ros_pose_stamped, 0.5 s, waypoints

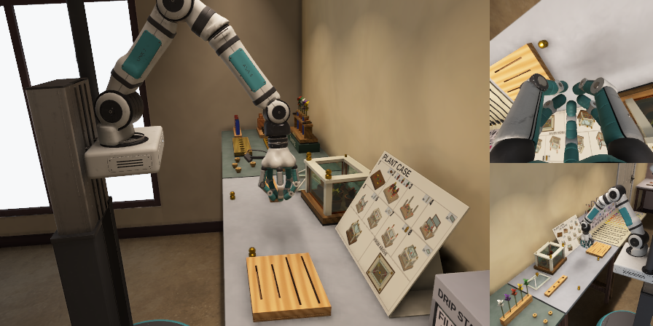R 517 -160 982, -1 -16 -99, 99 10 -2, 23, tips 0 -23 144, 16 -5 144, 10 14 144, -10 14 144, -16 -5 144. Base. Camera 268 -1170 1430, 14 94 -31, 99 -16 -5
pose: {position: {x: 0.5170, y: -0.1604, z: 0.9820}, orientation: {x: 0.669, y: 0.740, z: -0.060, w: 0.050}}
gripper: {position: 0.0226}
thumb: {thumb_x: 0.0000, thumb_y: -0.0227, thumb_z: 0.1445}
index: {index_x: 0.0163, index_y: -0.0053, index_z: 0.1436}
middle: {middle_x: 0.0101, middle_y: 0.0143, middle_z: 0.1438}
ring: {ring_x: -0.0102, ring_y: 0.0144, ring_z: 0.1438}
little: {little_x: -0.0161, little_y: -0.0054, little_z: 0.1439}
base: {forward: 0.0000, left: 0.0000, turn_left: 0.000}

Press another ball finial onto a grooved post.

pose: {position: {x: 0.4763, y: -0.1826, z: 0.9497}, orientation: {x: 0.644, y: 0.758, z: -0.077, w: 0.062}}
gripper: {position: 0.0213}
thumb: {thumb_x: 0.0000, thumb_y: -0.0213, thumb_z: 0.1458}
index: {index_x: 0.0175, index_y: -0.0054, index_z: 0.1451}
middle: {middle_x: 0.0106, middle_y: 0.0146, middle_z: 0.1453}
ring: {ring_x: -0.0104, ring_y: 0.0147, ring_z: 0.1452}
little: {little_x: -0.0172, little_y: -0.0056, little_z: 0.1453}
base: {forward: 0.0008, left: 0.0002, turn_left: 0.000}
